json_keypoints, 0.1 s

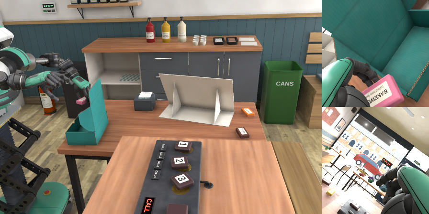R 532 -303 387, 68 12 -72, 71 12 70, 55, tips 15 -1 124, 15 94 125, 6 43 74, -10 40 66, -21 39 60. L 443 159 142, 0 0 -100, -89 45 0, 44, tips 16 -17 125, 23 -76 125, 6 -76 125, -10 -42 56, -22 -42 51. Base. Camera 1001 -1382 814, -6 90 -43, 100 5 -5
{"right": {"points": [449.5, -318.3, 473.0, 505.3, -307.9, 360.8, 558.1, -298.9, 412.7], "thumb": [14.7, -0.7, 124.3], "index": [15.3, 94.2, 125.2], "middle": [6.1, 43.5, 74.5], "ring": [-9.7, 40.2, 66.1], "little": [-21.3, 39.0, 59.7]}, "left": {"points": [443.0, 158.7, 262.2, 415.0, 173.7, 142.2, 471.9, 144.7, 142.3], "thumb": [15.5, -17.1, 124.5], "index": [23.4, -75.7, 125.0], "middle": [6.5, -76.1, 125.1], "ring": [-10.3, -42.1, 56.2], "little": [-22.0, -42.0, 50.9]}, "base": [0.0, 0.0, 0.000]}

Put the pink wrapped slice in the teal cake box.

{"right": {"points": [449.6, -318.6, 472.9, 505.4, -308.1, 360.8, 558.0, -299.1, 412.5], "thumb": [14.8, -1.1, 124.0], "index": [15.0, 93.5, 125.1], "middle": [6.1, 43.3, 73.8], "ring": [-10.5, 40.0, 65.8], "little": [-20.9, 39.8, 59.4]}, "left": {"points": [435.7, 137.9, 259.9, 413.0, 147.1, 139.9, 459.2, 129.9, 140.0], "thumb": [16.2, -28.4, 122.7], "index": [22.8, -69.6, 124.2], "middle": [6.4, -70.2, 123.3], "ring": [-10.5, -42.4, 56.0], "little": [-21.3, -41.3, 51.6]}, "base": [0.1, 0.2, 0.000]}
